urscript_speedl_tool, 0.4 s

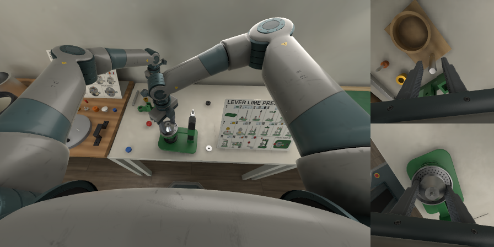R -86 547 326, 1 100 0, 60 -1 80, 57. L -177 620 633, 0 100 0, 86 0 -51, 42. Base. Camera 702, 0 85 53, 100 0 0

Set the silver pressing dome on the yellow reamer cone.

speedl(in_tool([0.000, 0.000, 0.000, 0.00, 0.00, 0.00]), a=5) # right
rq_move(162) # right
speedl(in_tool([0.001, 0.001, 0.001, 0.00, 0.01, 0.02]), a=5) # left
rq_move(172) # left
set_base([0.000, 0.000, 0.000])
